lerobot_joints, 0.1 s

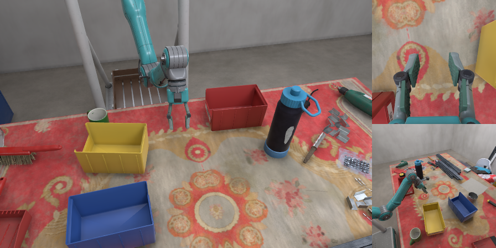R joints -11 33 103 -8 -111 14, 971 106 171, 43 -4 -90, -12 -99 -1, 44. Camera 1668 -20 853, -71 15 -69, 21 98 0
{"j1.pos": -11.4, "j2.pos": 33.0, "j3.pos": 102.8, "j4.pos": -7.7, "j5.pos": -111.1, "j6.pos": 14.1, "grip.pos": 46}

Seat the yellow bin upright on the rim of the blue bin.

{"j1.pos": -6.7, "j2.pos": 31.8, "j3.pos": 104.7, "j4.pos": -8.8, "j5.pos": -110.9, "j6.pos": 11.4, "grip.pos": 46}
